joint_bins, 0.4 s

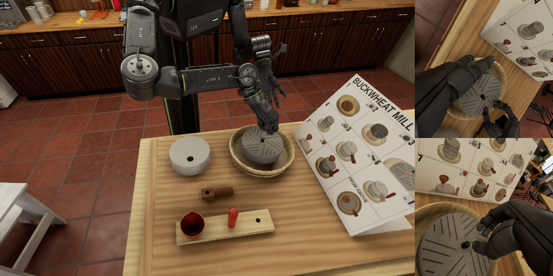R joints 61 43 -82 108 32 -65 66, 535 -127 145, 1 1 -100, 99 13 1, 15, tips 13 27 104, 20 56 105, 6 54 105, -9 34 55, -18 33 49. L joints 13 5 -37 119 5 -80 167, 495 -36 210, 69 -70 -15, -11 -31 94, 41, tips 58 -74 73, 29 -123 78, 4 -131 83, -19 -124 79, -41 -103 70. Torso joints 835. Base. Camera 752 -616 633, -49 48 -73, 71 70 -2

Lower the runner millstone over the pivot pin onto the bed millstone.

128 128 129 128 128 127 128 54 128 126 128 128 127 128 128 128 128 128 128 128 128 128 128 128 128 128 129 128 127 128 129 128 128 128 128 128 128 128 128 128 128 128 128 128 128 128 128 128 128 128
